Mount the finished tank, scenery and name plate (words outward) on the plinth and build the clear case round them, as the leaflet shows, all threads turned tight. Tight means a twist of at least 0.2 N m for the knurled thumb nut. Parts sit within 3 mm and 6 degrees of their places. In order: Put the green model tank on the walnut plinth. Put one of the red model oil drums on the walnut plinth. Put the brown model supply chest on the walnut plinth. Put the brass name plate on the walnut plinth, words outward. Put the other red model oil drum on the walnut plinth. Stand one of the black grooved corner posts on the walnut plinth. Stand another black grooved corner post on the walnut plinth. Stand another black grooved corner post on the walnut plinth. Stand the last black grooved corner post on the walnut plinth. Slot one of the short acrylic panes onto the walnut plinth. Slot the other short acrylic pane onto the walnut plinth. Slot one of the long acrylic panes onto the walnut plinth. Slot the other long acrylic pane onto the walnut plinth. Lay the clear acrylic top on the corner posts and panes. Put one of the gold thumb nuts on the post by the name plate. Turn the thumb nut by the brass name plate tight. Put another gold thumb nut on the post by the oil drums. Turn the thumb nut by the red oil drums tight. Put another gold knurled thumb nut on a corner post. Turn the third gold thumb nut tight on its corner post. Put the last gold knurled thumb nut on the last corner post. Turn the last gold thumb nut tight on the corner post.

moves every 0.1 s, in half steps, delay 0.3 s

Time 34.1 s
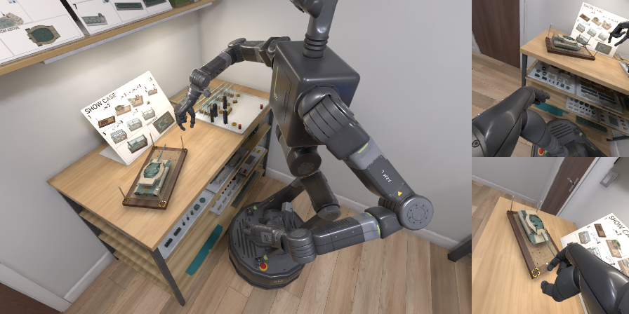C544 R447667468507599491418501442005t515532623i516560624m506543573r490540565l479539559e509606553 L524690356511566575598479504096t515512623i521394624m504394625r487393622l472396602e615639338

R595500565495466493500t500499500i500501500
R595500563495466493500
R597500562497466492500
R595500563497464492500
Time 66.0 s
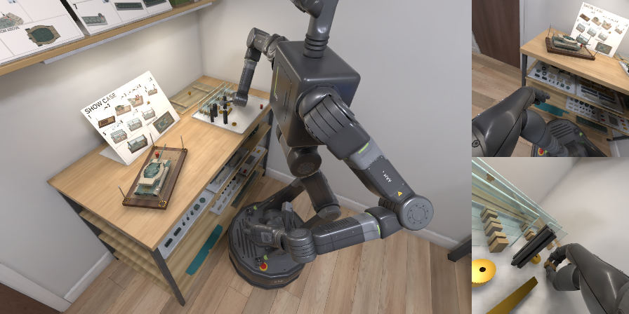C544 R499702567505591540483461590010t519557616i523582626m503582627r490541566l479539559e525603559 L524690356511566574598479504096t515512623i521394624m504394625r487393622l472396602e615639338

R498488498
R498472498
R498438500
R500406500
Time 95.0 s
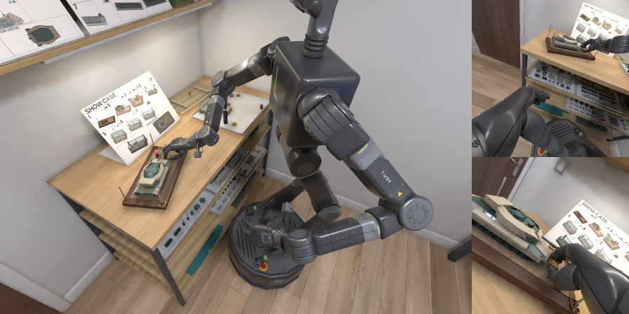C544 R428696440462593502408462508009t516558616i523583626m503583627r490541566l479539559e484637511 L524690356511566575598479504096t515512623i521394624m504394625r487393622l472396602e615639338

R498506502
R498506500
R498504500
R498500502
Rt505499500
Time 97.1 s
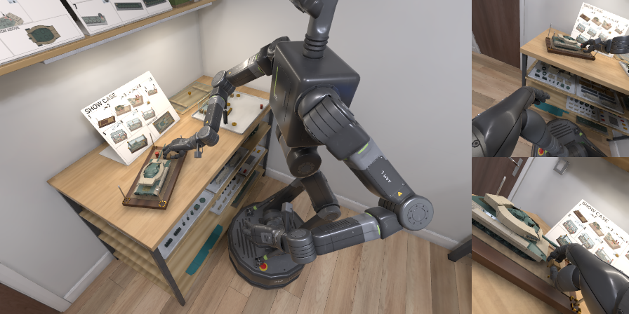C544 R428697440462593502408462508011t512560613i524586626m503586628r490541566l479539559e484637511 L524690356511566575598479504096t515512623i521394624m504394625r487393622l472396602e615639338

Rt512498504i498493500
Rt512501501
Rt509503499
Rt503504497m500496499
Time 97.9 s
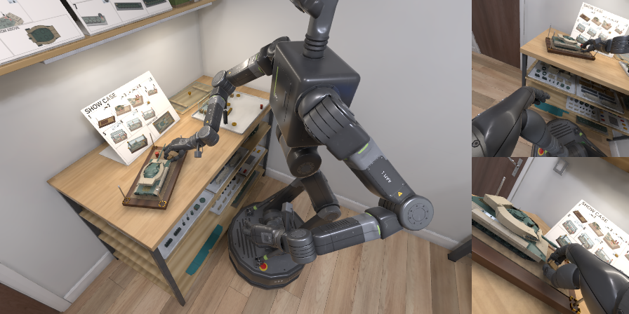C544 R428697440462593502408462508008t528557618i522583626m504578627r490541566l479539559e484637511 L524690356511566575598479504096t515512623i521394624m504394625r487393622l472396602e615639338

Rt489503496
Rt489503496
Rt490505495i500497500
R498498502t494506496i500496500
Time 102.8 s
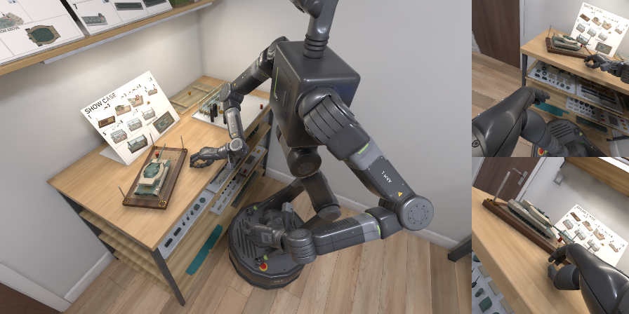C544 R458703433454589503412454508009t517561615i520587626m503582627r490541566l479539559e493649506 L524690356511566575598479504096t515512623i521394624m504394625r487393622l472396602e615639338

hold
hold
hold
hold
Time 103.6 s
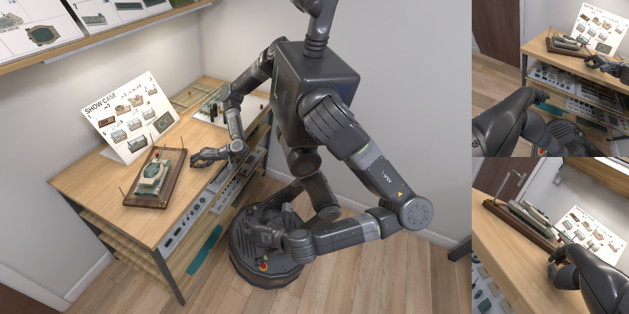C544 R458704433453588503412453508008t518561614i520587626m503582627r490541566l479539559e493650505 L524690356511566575598479504096t515512623i521394624m504394625r487393622l472396602e615639338

Rt502495502m500504500
R498502500t499497502m500499500
Rt496501500m500497499
Rt494504499m500497500
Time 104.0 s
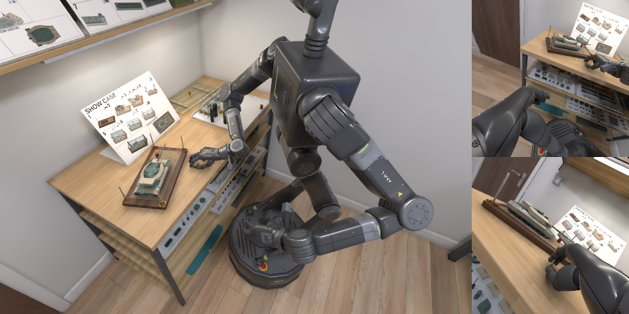C544 R458703433453588503412453508017t522556616i520587626m503589627r490541566l479539559e493650505 L524690356511566575598479504096t515512623i521394624m504394625r487393622l472396602e615639338

Rt493506497
Rt495507496
Rt500501499i501501499
Rt504497501m501500499
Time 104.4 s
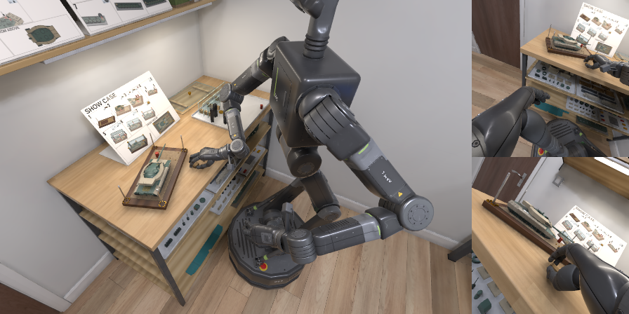C544 R458704433453588503412453508014t517558616i520587626m503587626r490541566l479539559e493650505 L524690356511566575598479504096t515512623i521394624m504394625r487393622l472396602e615639338

Rt507493504
Rt505496503m501500499
Rt501499501
hold
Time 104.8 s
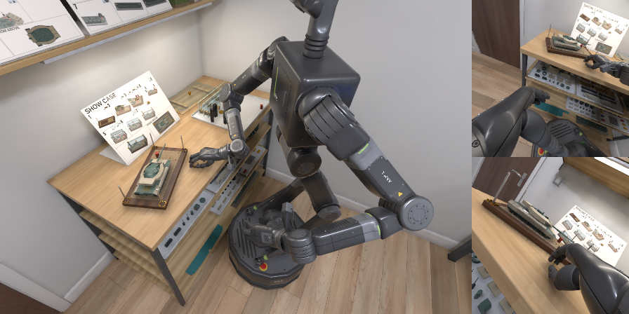C544 R458704433453588503412453508012t517560615i521588625m503586626r490541566l479539559e493650505 L524690356511566575598479504096t515512623i521394624m504394625r487393622l472396602e615639338

Rt498500500
Rt497501499
Ri500501500m500503500
hold
Rt501499500
Rt502499501
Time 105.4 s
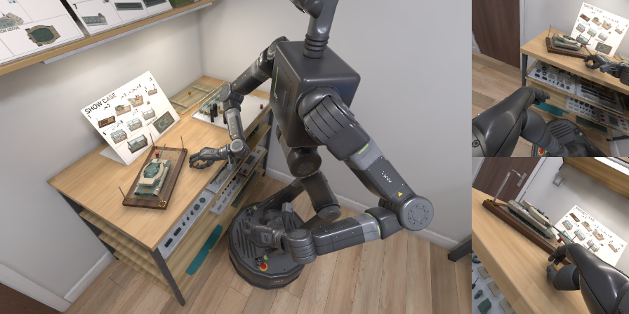C544 R458704433453588503412453508014t518559616i521588625m504586626r490541566l479539559e493650505 L524690356511566575598479504096t515512623i521394624m504394625r487393622l472396602e615639338

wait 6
R500496502
R500492502t501500499
R500486502t500499500
R498482500500500498500t500499500
R498476500498500488500t500500501
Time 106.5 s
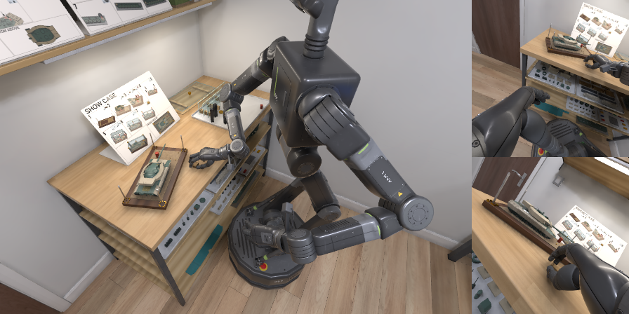C544 R458703433453588503412453508016t519558616i521589625m504589625r490541566l479539559e493650505 L524690356511566575598479504096t515512623i521394624m504394625r487393622l472396602e615639338

R498472500497500480500
R498480500498500484500
hold
R498498502500500498500
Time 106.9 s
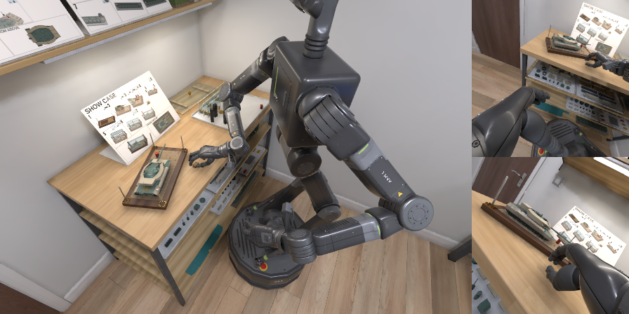C544 R458699433458591502410458508016t519558616i521589625m504589625r490541566l479539559e492648507 L524690356511566575598479504096t515512623i521394624m504394625r487393622l472396602e615639338

hold
hold
hold
hold
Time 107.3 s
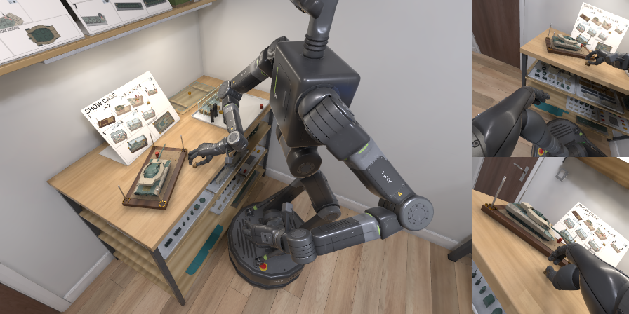C544 R458698433462593502408462508016t519558616i521589625m504589625r490541566l479539559e492647508 L524690356511566575598479504096t515512623i521394624m504394625r487393622l472396602e615639338

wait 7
R498500500502506500500
R498500500506514499500
R498498498508526499500
R498496498512534497500e499520444
R498496498514536496500
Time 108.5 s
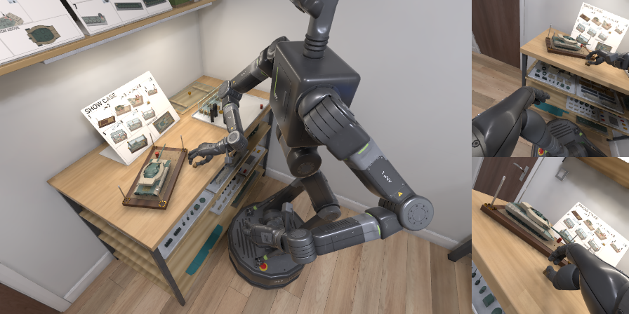C544 R458698433462593504408462510016t519558616i521589625m504589625r490541566l479539559e492648506 L524690356511566575598479504096t515512623i521394624m504394625r487393622l472396602e615639338

R496494497512536498500e523534441
R497494494510528499500e560556450
R500498500508522499500e582562461
R499500506506514499500e562540478
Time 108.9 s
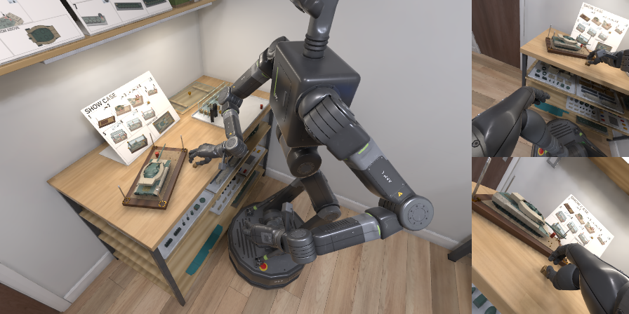C544 R458697433466592517411462525016t519558616i521589625m504589625r490541566l479539559e492651497 L524690356511566575598479504096t515512623i521394624m504394625r487393622l472396602e615639338

hold
R497500504
hold
hold
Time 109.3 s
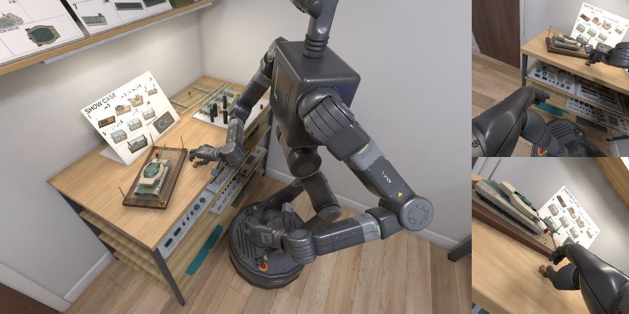C544 R459696434471591528416462538016t519558616i521589625m504589625r490541566l479539559e505661489 L524690356511566575598479504096t515512623i521394624m504394625r487393622l472396602e615639338

R498512500e514510498
R498526498500498500500e528516496
R498528500e526514497
R498522500
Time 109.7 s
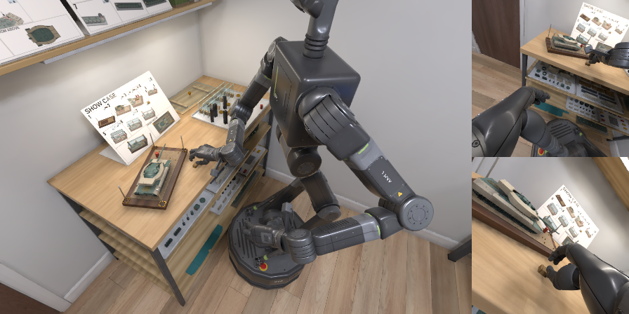C544 R458697434470591528416461538016t519558616i521589625m504589625r490541566l479539559e505661489 L524690356511566575598479504096t515512623i521394624m504394625r487393622l472396602e615639338

R496516502
R498512500
R498506500
hold
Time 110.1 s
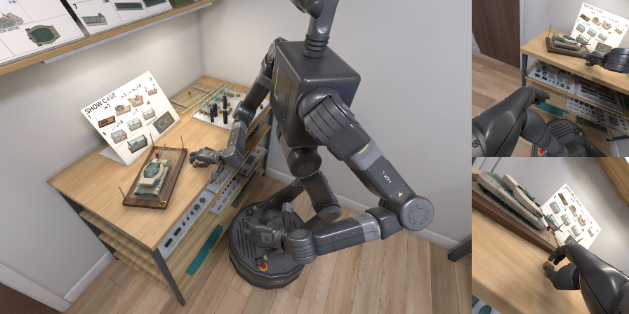C544 R458701434470591528416461537016t519558616i521589625m504589625r490541566l479539559e509664489 L524690356511566575598479504096t515512623i521394624m504394625r487393622l472396602e615639338

hold
Rt500502497i500493500m500493500
Rt500503497m500494501
Ri501494501
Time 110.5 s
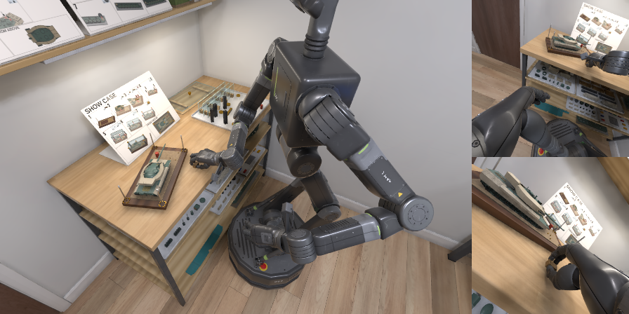C544 R458703433470591528416461537016t519558616i521589625m504589625r490541566l479539559e509664488 L524690356511566575598479504096t515512623i521394624m504394625r487393622l472396602e615639338

Rt501505497i501495501m499495501
Rt501507496m499495501
Rt501509494m499494500
Rt501511493m499493499
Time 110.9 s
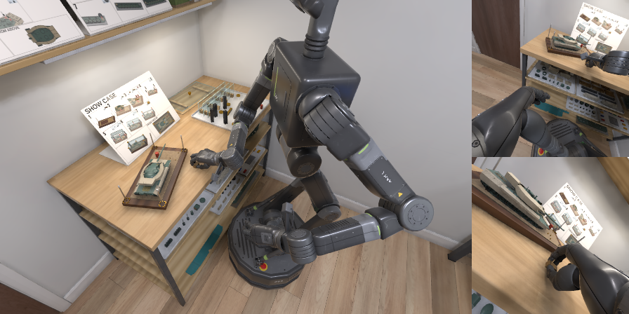C544 R458703433470591528416461537011t519559615i522585626m504585626r490541566l479539559e509664488 L524690356511566575598479504096t515512623i521394624m504394625r487393622l472396602e615639338

Rt501512492m500492499
Rt501513492
hold
R498500502
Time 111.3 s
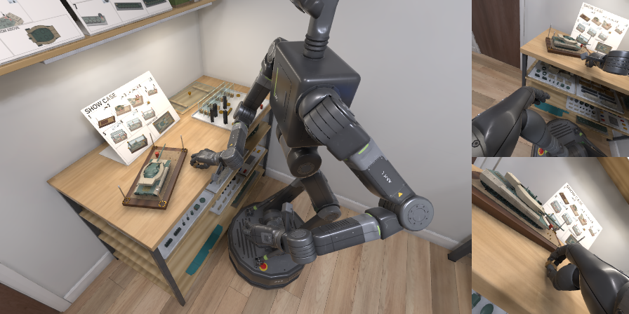C544 R458703433470591528416461537009t520560614i522585626m503583627r490541566l479539559e509664488 L524690356511566575598479504096t515512623i521394624m504394625r487393622l472396602e615639338

hold
hold
R498486502
R496470502
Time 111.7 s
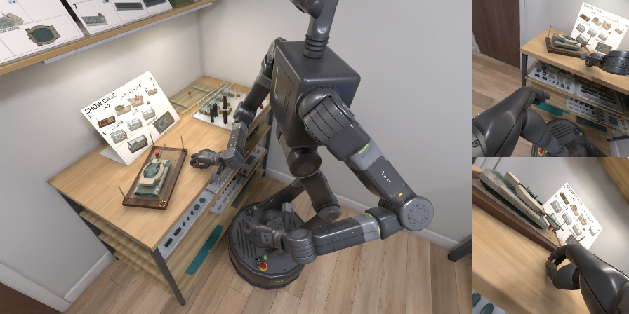C544 R458703433470591528416461537008t520562614i522587626m502583627r490541566l479539559e509664488 L524690356511566575598479504096t515512623i521394624m504394625r487393622l472396602e615639338

R492452501500496500500e501500506
R488446503500490500500e513504510
R481462508500478502500e518504528
R471480512500470502500e506494546
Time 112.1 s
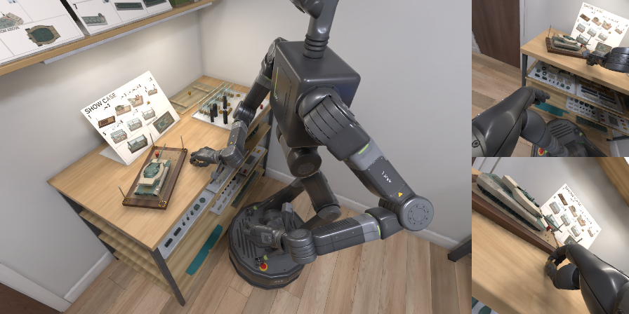C544 R458698433470591527415461536008t520562614i522587626m502583628r490541566l479539559e509664489 L524690356511566575598479504096t515512623i521394624m504394625r487393622l472396602e615639338

R465496512500464502500e491484558
R461498513500464502500
R459500513500464502500
R453498514500464502500
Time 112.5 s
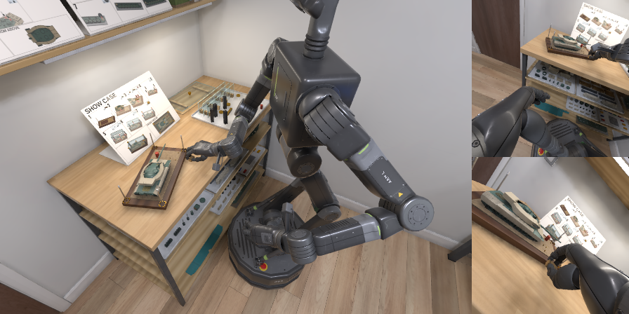C544 R453692435464591521410460520008t520562614i522587626m502583628r490541566l479539559e510663497 L524690356511566575598479504096t515512623i521394624m504394625r487393622l472396602e615639338

R443500515498472500500
R436502516498482500500
R430502517e470476518
R431504515500496500500
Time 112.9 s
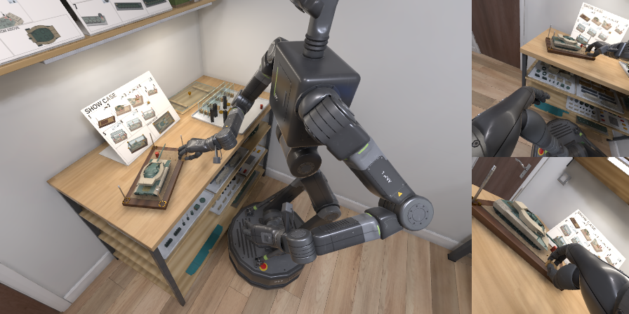C544 R445692437460590514409459500008t520562614i522587626m502583628r490541566l479539559e507659506 L524690356511566575598479504096t515512623i521394624m504394625r487393622l472396602e615639338

R441504515
R459506511
R479504509
R490500503
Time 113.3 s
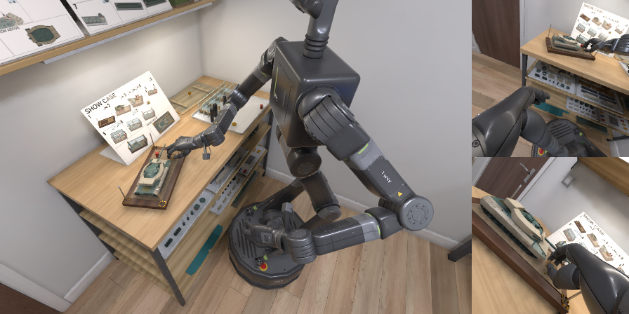C544 R432693439459590511409459495008t520562614i522587626m502583628r490541566l479539559e502654510 L524690356511566575598479504096t515512623i521394624m504394625r487393622l472396602e615639338

hold
hold
hold
hold
hold
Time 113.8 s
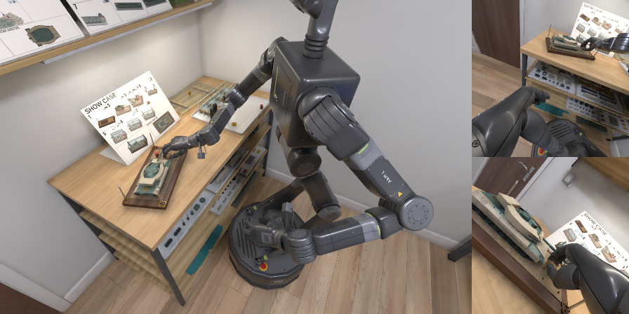C544 R428694441459590511409459495008t520562614i522587626m502583628r490541566l479539559e500653510 L524690356511566575598479504096t515512623i521394624m504394625r487393622l472396602e616639338

R500502500
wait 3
R498504502499498504500
R500508502499496508500
R500510502499498508500
hold
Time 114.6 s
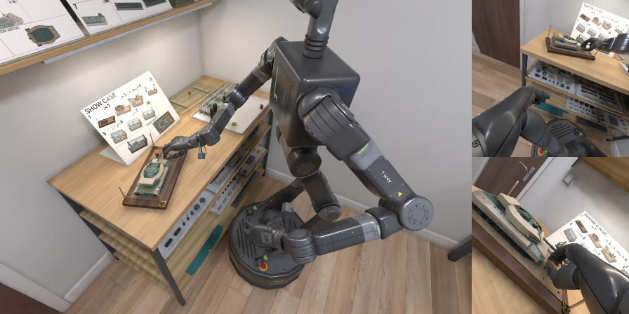C544 R428694440459590511409459495008t520562614i522587626m502583628r490541566l479539559e501653510 L524690356511566575598479504096t515512623i521394624m504394625r487393622l472396602e616639338

hold
hold
hold
R498504502
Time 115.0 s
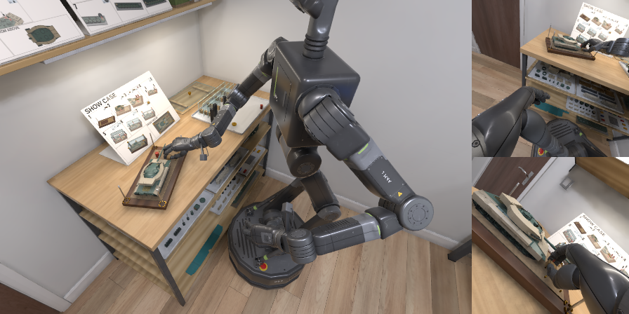C544 R428695441454588510411455494008t520562614i522587626m502583628r490541566l479539559e502654511 L524690356511566575598479504096t515512623i521394624m504394625r487393622l472396602e616639338

R498506502
R498508500
R498508500
R498508500
hold
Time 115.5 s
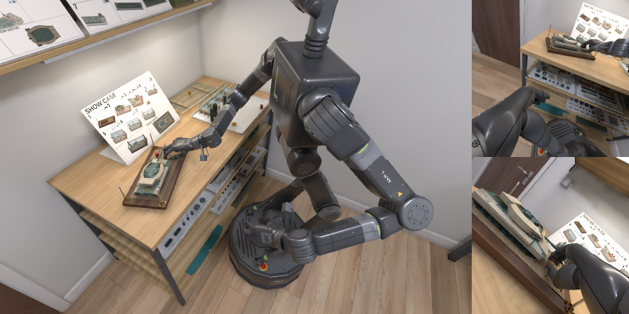C544 R428696441454588510411455494008t520562614i522587626m502583628r490541566l479539559e502654511 L524690356511566575598479504096t515512623i521394624m504394625r487393622l472396602e616639338

R498502500
hold
hold
Rt500499499i500505500m500508500
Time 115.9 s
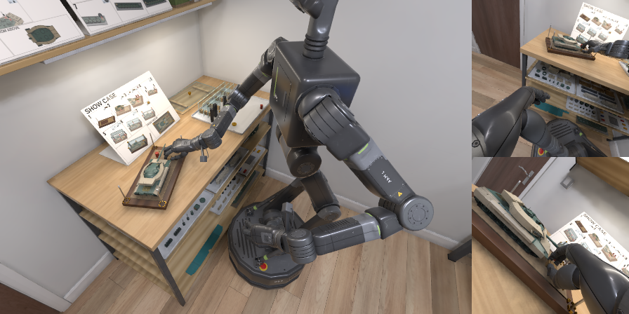C544 R428697441454588510411455494008t520562614i522587626m502584628r490541566l479539559e502654510 L524690356511566575598479504096t515512623i521394624m504394625r487393622l472396602e616639338

Rt499498499i500506500
Rt499497498i500506499m500509500
Rt499498500i500502500m500504500
Rt500500501i500498500m500499500
Rt501501502
Rt501503502i500497500m500497500
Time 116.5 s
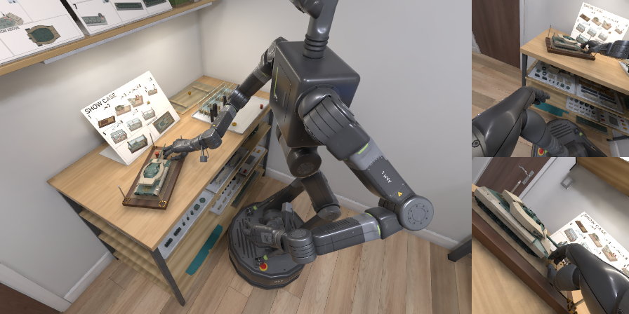C544 R428697440454589510411455494016t519561613i522593626m502591628r490541566l479539559e502654510 L524690356511566575598479504096t515512623i521394624m504394625r487393622l472396602e616639338

Rt502503501
Rt501504500
Rt501502499
Rt499498500
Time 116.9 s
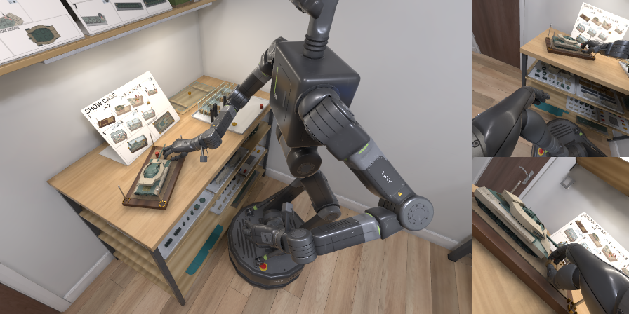C544 R428697440454588510411455494012t520562615i522590626m502590628r490541566l479539559e502654510 L524690356511566575598479504096t515512623i521394624m504394625r487393622l472396602e616639338

Rt498494501i500499500
Rt498494501i499498500
Rt497493501i500499500
hold
R502502502t499497500i500501500
R504500503t500501499
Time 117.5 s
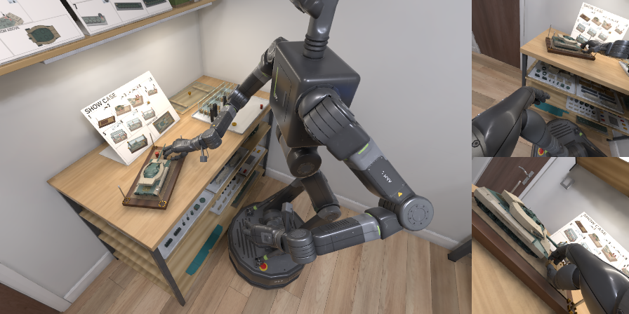C544 R428697440454588510411455494014t520560615i522590626m502590628r490541566l479539559e502654510 L524690356511566575598479504096t515512623i521394624m504394625r487393622l472396602e615639338

Rt502505498
Rt503507498
R498500500t502504500i500499500
Rt500500501i500498500
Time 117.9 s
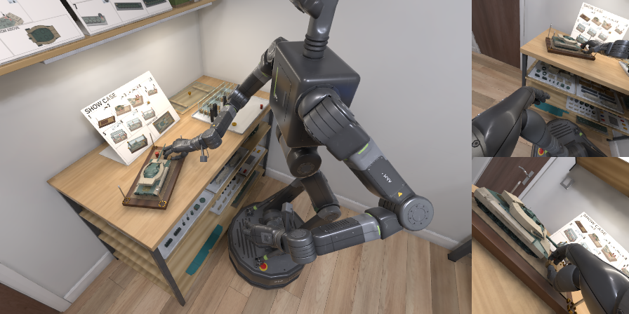C544 R428697440454588510411455494016t518559613i522590626m502590628r490541566l479539559e503654510 L524690356511566575598479504096t515512623i521394624m504394625r487393622l472396602e616639338

Rt499497502i500497500
Rt498494503i500502500m502504498
Rt499497502
R498500500t500499500m501505498
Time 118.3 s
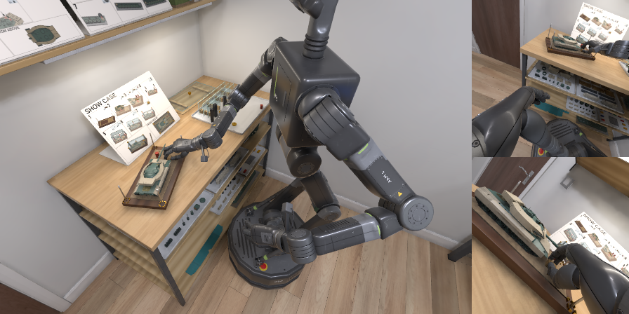C544 R429697441454588510411455494011t521564612i522591626m502590628r490541566l479539559e503654511 L524690356511566575598479504096t515512623i521394624m504394625r487393622l472396602e616639338

Rt500501500i500503500m500504499
Rt501501499
Rm500501500
hold
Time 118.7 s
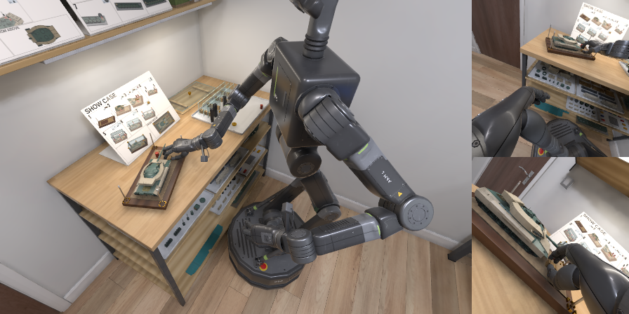C544 R429697441454588510411455494017t519561614i522592626m504594626r490541566l479539559e503654510 L524690356511566575598479504096t515512623i521394624m504394625r487393622l472396602e616639338

hold
Rt500500501
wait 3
R498464500
R498428500e482480514
R496406502m500501500e476474515
R498410502e475476511
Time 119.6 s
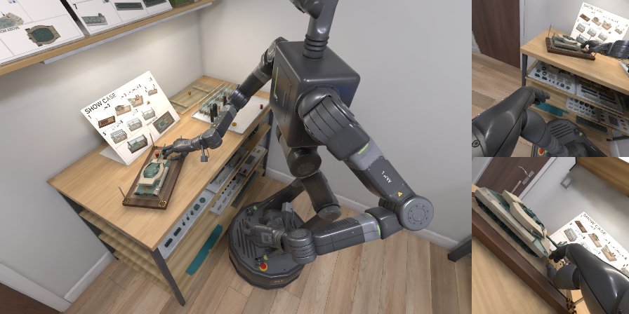C544 R429697441455589510411455494018t520562614i522595626m504596625r490541566l479539559e503654510 L524690356511566575598479504096t515512623i521394624m504394625r487393622l472396602e616639338

R498410500e477480507
R498414500i499501500e476480503
R498444502
hold
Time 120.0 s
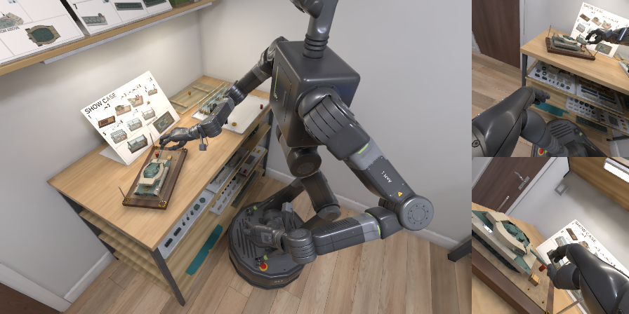C544 R429679440454588510411455494018t520562614i522595626m504596625r490541566l479539559e499650513 L524690356511566575598479504096t515512623i521394624m504394625r487393622l472396602e615639338

hold
hold
hold
hold
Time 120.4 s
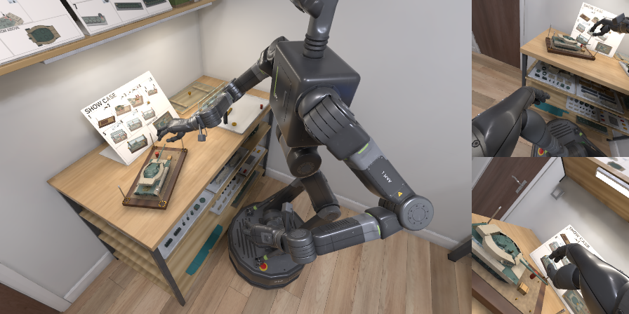C544 R429669441455589510411455494019t520562614i521596626m504596625r490541566l479539559e496648513 L524690356511566575598479504096t515512623i521394624m504394625r487393622l472396602e615639338

Rt498493504i499502500m500494499
Rt497472511i498505499m500473492
Rt496448512i496508498m501453470
Rt497443507i495508498m502457455
Rt498452499
Rt499472495
Rm501498493
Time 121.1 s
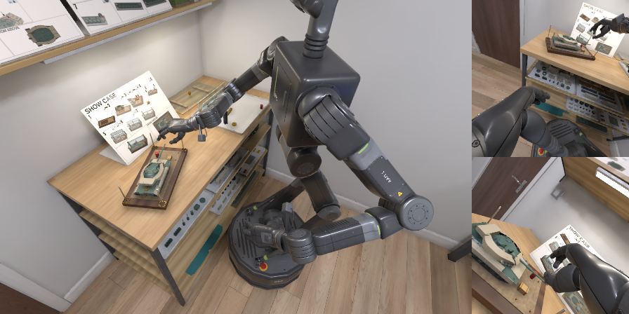C544 R429670441454588510411455494032t517536625i519601625m504567615r490541566l479539559e496648513 L524690356511566575598479504096t515512623i521394624m504394625r487393622l472396602e615639338

Rm500500495
R498498502t500507501i500497501
R507490511500496498500t500511502i500492502
R522484528499490496500i500489501
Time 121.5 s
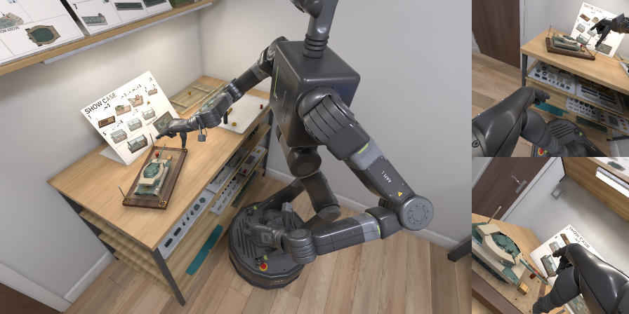C544 R429670441454588510411455494070t515489623i515606624m506543578r490541566l479539559e496648513 L524690356511566575598479504096t515512623i521394624m504394625r487393622l472396602e615639338

R545488551497482492500t500507501i500493501
R566494572497474488500t500504500i500495500
R577498585496470486500i500496500e565422631
R579498587498468486500t499500500i500498500
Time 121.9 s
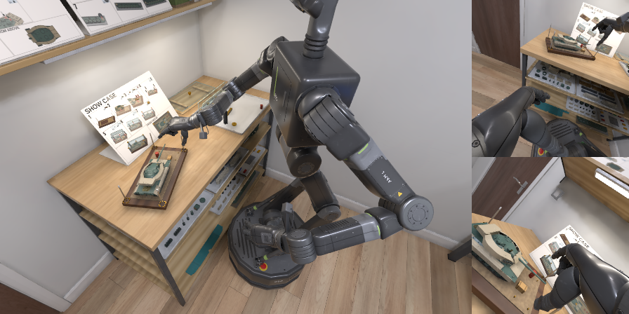C544 R432667444456589508411456490056t515498625i515596625m506544575r490541566l479539559e499645521 L524690356511566575598479504096t515512623i521394624m504394625r487393622l472396602e615639338

R579500585498468486500t500508501i500491501m500500498r500500498l500500499
R579500583498468484500t500502500i500498500m500500499r500499500l500500501
R579500581498468484500t500508500i500491500m500500498r500500499l500500499
R577498583500468486500t500497499i500503499m500500501r500500501l500500501
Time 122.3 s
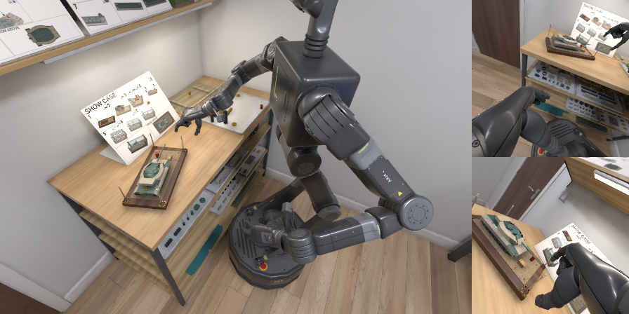C544 R448667460463593498411464472052t515501625i515592626m506544575r490541566l479539559e513627547 L524690356511566575598479504096t515512623i521394624m504394625r487393622l472396602e615639338

R574498587500468486500
R566498590502468486500
R557500598502468484500
R547502603504466483500i500501500
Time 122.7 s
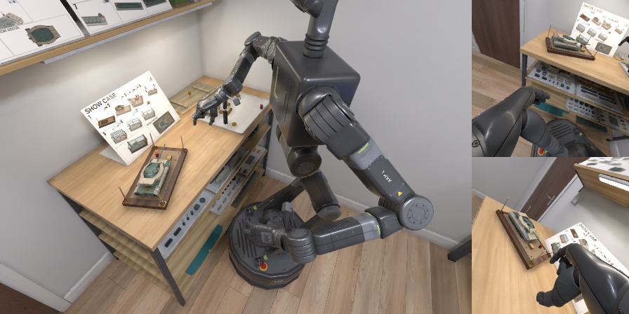C544 R464667476473596491416471453044t515506625i515587626m506544573r490540566l478539559e528595561 L524690356511566575598479504096t515512623i521394624m504394625r487393622l472396602e615639338

R538502610504466485500
R530500613504468485500
R524500614504470485500
R522500614506470487500
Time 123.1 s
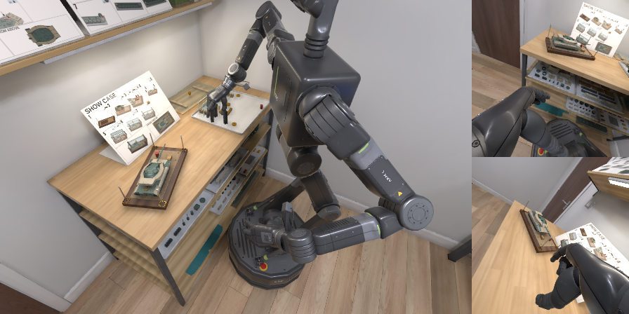C544 R475667493483598488425479437049t515503624i515590625m506544574r490540566l478539560e537574561 L524690356511566575598479504096t515512623i521394624m504394625r487393622l472396602e615639338

R522500610506468487500
R522500610508468487500
R522500608508468487500
R521504606509470489500
